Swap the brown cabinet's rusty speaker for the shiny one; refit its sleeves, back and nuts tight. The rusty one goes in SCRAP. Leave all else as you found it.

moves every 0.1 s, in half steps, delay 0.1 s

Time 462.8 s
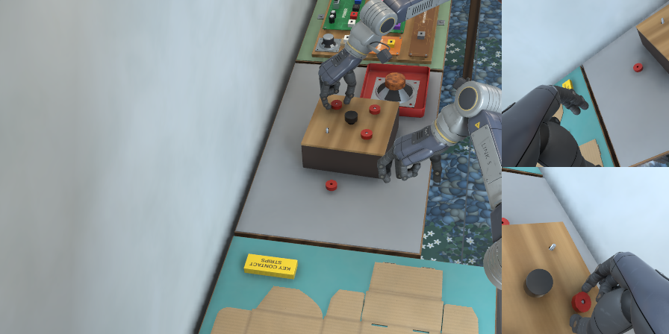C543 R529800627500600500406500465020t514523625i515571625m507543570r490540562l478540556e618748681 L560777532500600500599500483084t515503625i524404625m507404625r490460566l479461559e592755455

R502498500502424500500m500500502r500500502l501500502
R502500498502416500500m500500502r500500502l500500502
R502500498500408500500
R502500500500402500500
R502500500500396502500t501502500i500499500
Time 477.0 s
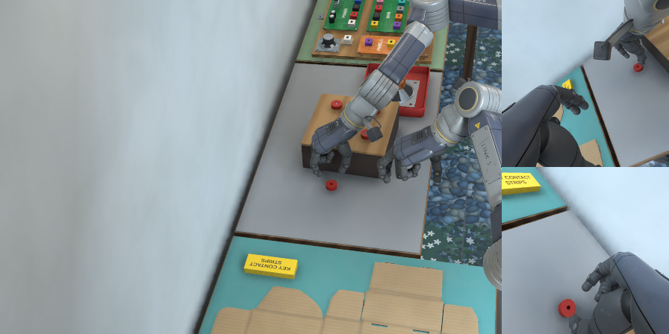C543 R521811576500600500400500492022t514520624i515573625m507543574r490541566l479539559e588750646 L560777532500600500599500483084t515503625i524404625m507404625r490460566l479461559e592755455

R502510500
R504522501
R504532501
R502538502
R502534500e499514492
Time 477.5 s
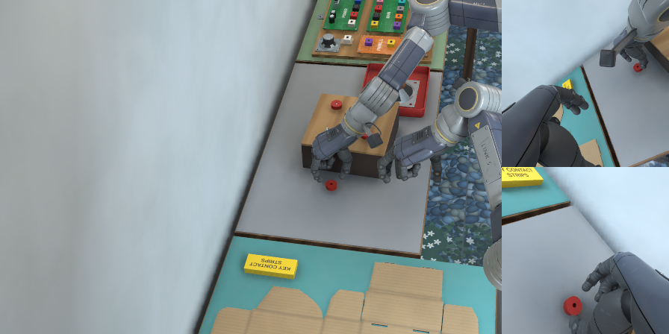C543 R521816576500600500400500492022t514520624i515573625m507543574r490541566l479539559e588753646 L560777532500600500599500483084t515503625i524404625m507404625r490460566l479461559e592755455

R502524500
R502512502
hold
hold
Rt501504500i500497500
Ri500496500
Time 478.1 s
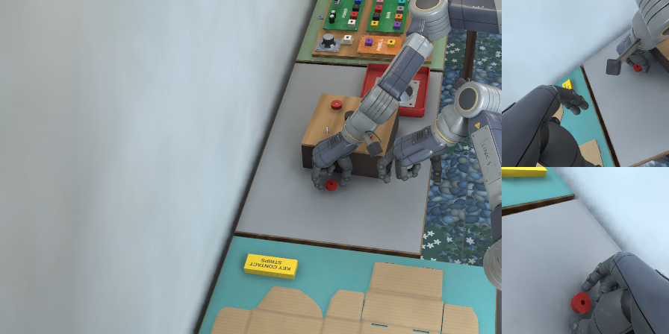C543 R521821576500600500400500492022t515521624i515573625m507543574r490541566l479539559e588755645 L560777532500600500599500483084t515503625i524404625m507404625r490460566l479461559e592755455

Rt500504500
Rt500503500i500496500
Rt500503500i500496500
Rt500503500i500496500
Rt500504500i500496500
